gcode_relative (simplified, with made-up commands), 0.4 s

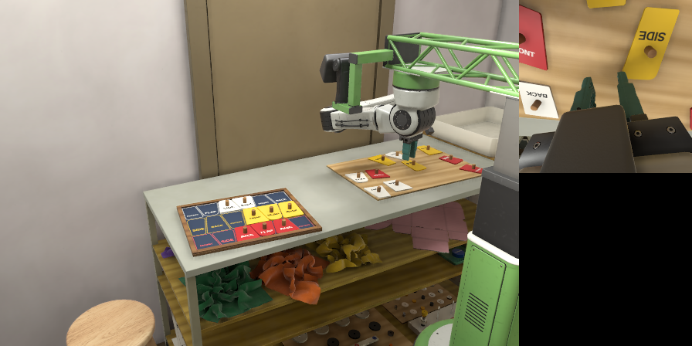R 583 -249 78, 0 1 -100, 27 -96 -1, 33. Base. Camera -736 1030 762, 84 -38 -39, -42 -91 -3

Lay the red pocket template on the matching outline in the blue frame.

G91 G1 X-35.0 Y-91.1 Z0.8 A-0.1 B0.2 C-1.4 S33.1
